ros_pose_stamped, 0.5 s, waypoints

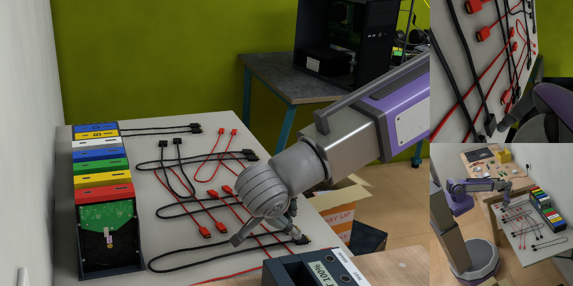R 421 -160 38, -62 21 -76, -27 -96 -4, 14, tips 15 24 122, 15 71 123, 6 36 87, -8 31 78, -18 33 71. Base. Camera 1008 412 604, -52 -74 -43, -82 57 2
pose: {position: {x: 0.4206, y: -0.1596, z: 0.0382}, orientation: {x: -0.930, y: 0.123, z: 0.341, w: 0.068}}
gripper: {position: 0.0142}
thumb: {thumb_x: 0.0151, thumb_y: 0.0241, thumb_z: 0.1220}
index: {index_x: 0.0154, index_y: 0.0707, index_z: 0.1232}
middle: {middle_x: 0.0062, middle_y: 0.0358, middle_z: 0.0871}
ring: {ring_x: -0.0084, ring_y: 0.0315, ring_z: 0.0782}
little: {little_x: -0.0184, little_y: 0.0326, little_z: 0.0706}
base: {forward: 0.0000, left: 0.0000, turn_left: 0.000}

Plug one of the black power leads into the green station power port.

pose: {position: {x: 0.4250, y: -0.1582, z: 0.0157}, orientation: {x: -0.934, y: 0.120, z: 0.329, w: 0.067}}
gripper: {position: 0.0153}
thumb: {thumb_x: 0.0152, thumb_y: 0.0232, thumb_z: 0.1221}
index: {index_x: 0.0154, index_y: 0.0714, index_z: 0.1231}
middle: {middle_x: 0.0061, middle_y: 0.0356, middle_z: 0.0868}
ring: {ring_x: -0.0085, ring_y: 0.0317, ring_z: 0.0773}
little: {little_x: -0.0172, little_y: 0.0325, little_z: 0.0707}
base: {forward: 0.0001, left: 0.0000, turn_left: 0.000}
